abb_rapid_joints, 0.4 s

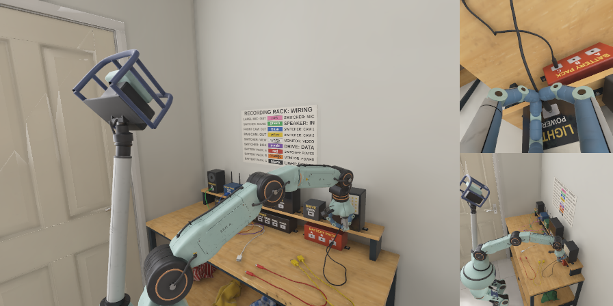R joints 22 47 42 10 68 -58, 664 -238 137, 25 1 -97, 80 57 21, 1, tips 0 -3 132, 11 7 133, -9 4 131. Torso joints 233. Base. Camera -327 -534 628, 72 68 -15, 68 -73 -5
MoveAbsJ [21.8,47.1,42.5,9.7,68.2,-58.3], vmax, fine, tool0;
g_MoveTo 0.7;
Set_thumb [0.0,-3.1,132.5];
Set_index [10.5,6.5,132.6];
Set_middle [-8.8,4.0,131.3];
Set_torso [232.6];
Set_base [0.0,0.0,0.0];

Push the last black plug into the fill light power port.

MoveAbsJ [22.2,42.5,51.6,12.7,58.7,-61.0], vmax, fine, tool0;
g_MoveTo 0.0;
Set_thumb [0.0,7.9,124.5];
Set_index [-3.5,-1.6,121.7];
Set_middle [3.4,-2.2,122.3];
